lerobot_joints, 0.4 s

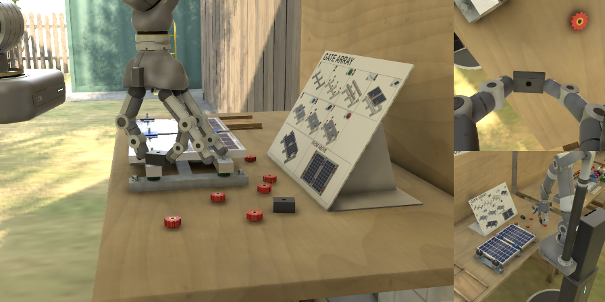R joints 0 16 -23 133 1 38 -22, 415 -145 117, 0 -1 -100, 94 -35 1, 37, tips 0 -32 175, 30 112 167, 0 28 178, -30 111 167. Torso joints 803. Base. Camera 555 -1069 348, -2 97 -25, 100 1 -1
{"j1.pos": 0.4, "j2.pos": 15.8, "j3.pos": -23.2, "j4.pos": 132.7, "j5.pos": 1.1, "j6.pos": 38.2, "j7.pos": -21.6, "grip.pos": 24, "thumb_x.pos": 0.0, "thumb_y.pos": -32.1, "thumb_z.pos": 175.4, "index_x.pos": 30.3, "index_y.pos": 112.0, "index_z.pos": 167.4, "middle_x.pos": 0.0, "middle_y.pos": 27.9, "middle_z.pos": 177.6, "ring_x.pos": -30.3, "ring_y.pos": 111.3, "ring_z.pos": 167.3, "t1.pos": 803.1, "forward.pos": 0.0, "left.pos": 0.0, "turn_left.pos": 0.0}

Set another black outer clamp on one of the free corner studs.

{"j1.pos": -8.4, "j2.pos": 7.0, "j3.pos": -16.0, "j4.pos": 140.0, "j5.pos": -6.2, "j6.pos": 38.8, "j7.pos": -26.0, "grip.pos": 15, "thumb_x.pos": 0.0, "thumb_y.pos": -29.1, "thumb_z.pos": 174.7, "index_x.pos": 30.3, "index_y.pos": 117.3, "index_z.pos": 163.0, "middle_x.pos": 0.0, "middle_y.pos": 23.4, "middle_z.pos": 176.6, "ring_x.pos": -30.3, "ring_y.pos": 111.2, "ring_z.pos": 167.4, "t1.pos": 803.1, "forward.pos": 0.1, "left.pos": 0.0, "turn_left.pos": 0.0}
